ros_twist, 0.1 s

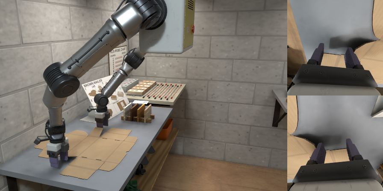R 465 -216 32, 0 -3 -100, 1 -100 3, 60. L 462 228 32, 0 3 -100, 1 -100 -3, 60. Base. Camera -247 1085 639, 31 -91 -27, -95 -32 -1

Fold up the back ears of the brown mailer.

right_twist: {linear: {x: -0.001, y: 0.047, z: 0.072}, angular: {x: 0.00, y: 0.00, z: 0.00}}
right_gripper: {position: 0.060}
left_twist: {linear: {x: -0.001, y: -0.053, z: 0.075}, angular: {x: 0.00, y: 0.00, z: 0.00}}
left_gripper: {position: 0.060}
cmd_vel: {linear: {x: 0.000, y: 0.000}, angular: {z: 0.00}}
